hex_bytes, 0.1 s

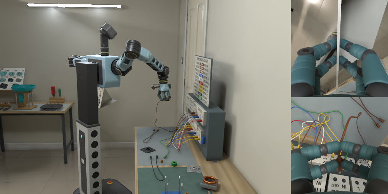R 137 414 1795, 6 100 2, -33 0 95, 0, tips 19 -5 109, 19 7 109, -19 9 108, -19 -10 108. L -469 354 2551, -20 97 -15, 78 25 58, 0, tips 19 4 129, 19 -9 129, -19 -9 130, -19 3 129. Base. Camera 713, 0 21 98, 100 -1 0

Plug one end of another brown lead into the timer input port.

80281881C7F47EA7F9FFF8008008008008008008008008008008008008027FA801800800800FFF800800800800800800800800800800800800800800800
